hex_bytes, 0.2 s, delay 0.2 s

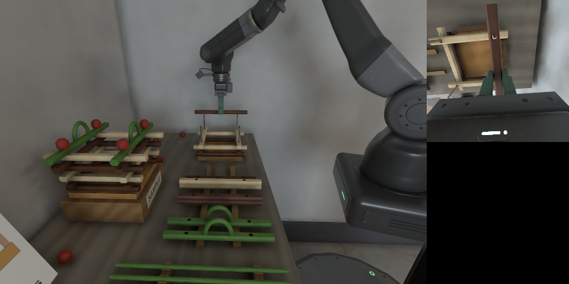R 29 243 877, 0 100 0, 5 0 100, 17. Base. Camera 397, -1 40 92, 100 1 0

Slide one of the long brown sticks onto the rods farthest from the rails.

8067F9905800800800EAF800800800
